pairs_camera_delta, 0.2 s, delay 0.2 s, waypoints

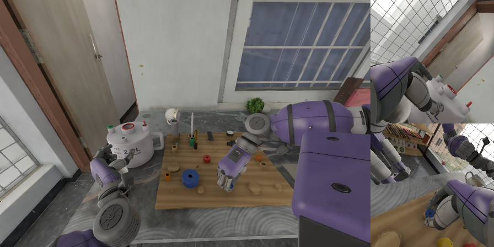R 153 211 437, 0 86 51, -85 27 -46, 18, tips 15 28 125, 24 62 126, 6 59 126, -10 40 66. L -219 89 426, 7 -39 92, 98 21 2, 41, tips 15 -8 125, 15 -86 126, 6 -44 75, -10 -40 66. Base. Head -48 31. Camera 442, 0 -86 -51

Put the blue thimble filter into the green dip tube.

R: position x=+0 y=-1 z=-1 grip=-16 thumb thumb_x=+1 thumb_y=+9 thumb_z=-2 index index_x=-1 index_y=-5 index_z=-1 middle middle_x=+0 middle_y=+0 middle_z=-1 ring ring_x=+0 ring_y=+0 ring_z=-3 | L: rotation rx=-0.1 ry=-0.2 rz=+0.4 grip=-1 thumb thumb_x=+0 thumb_y=+0 thumb_z=+0 index index_x=+0 index_y=+1 index_z=+0 middle middle_x=+0 middle_y=+0 middle_z=+0 ring ring_x=+0 ring_y=+0 ring_z=+0 | base forward=+0 left=+0 turn_left=+0.0 | head pan=+0.1 tilt=+0.0
